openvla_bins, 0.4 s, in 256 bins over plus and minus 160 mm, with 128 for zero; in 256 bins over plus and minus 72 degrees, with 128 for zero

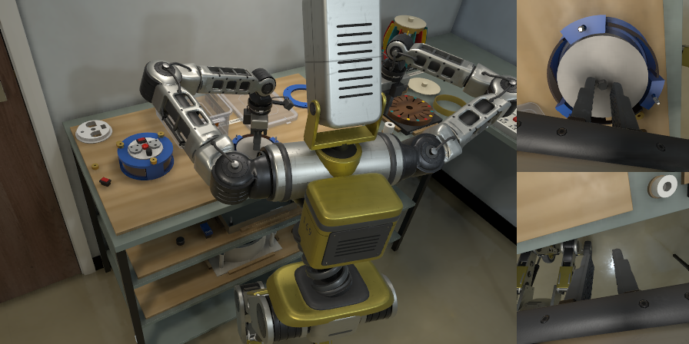R 373 -185 1330, -7 74 66, 88 -27 39, 26. L -5 -87 1315, -7 74 66, 1 67 -75, 21. Base. Camera 1705, 7 -74 -66

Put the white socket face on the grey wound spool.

128 128 128 128 128 128 60 129 117 118 128 128 128 49 128 128 128
